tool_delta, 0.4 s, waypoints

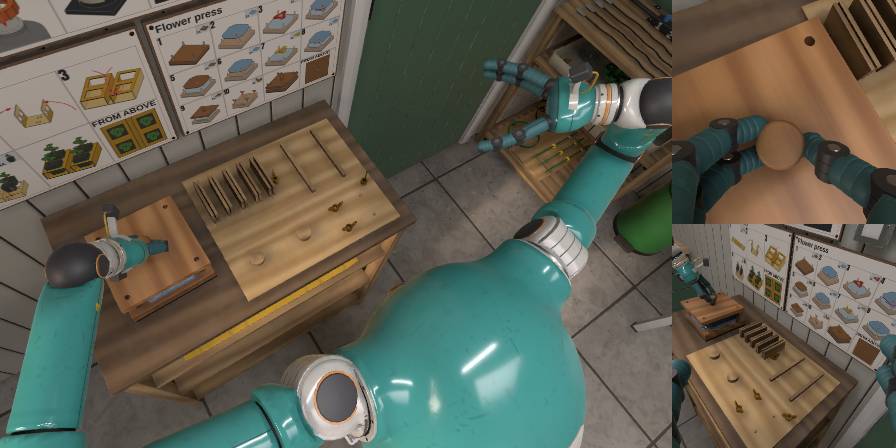R 303 502 472, -92 34 20, 15 -15 98, 126, tips 0 -75 146, 12 74 147, -12 74 147. L -292 771 314, 2 86 51, 100 -6 8, 20, tips 0 19 145, 12 -19 146, -12 -18 146. Base. Camera 892, 9 89 44, 99 -10 0

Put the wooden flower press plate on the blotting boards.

R500500500 L496499508500500500485t500477489i500519493m500518492 B500500500
